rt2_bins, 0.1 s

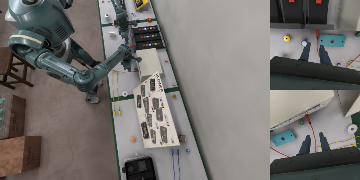R 512 -107 111, 14 2 -99, 7 -100 -1, 28. L 472 146 111, 15 1 -99, 5 -100 0, 28. Base. Camera 558 -592 948, 1 35 -94, 100 7 3

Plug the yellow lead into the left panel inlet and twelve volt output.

0 114 122 136 129 128 114 191 119 130 137 128 129 114 191 128 128 128
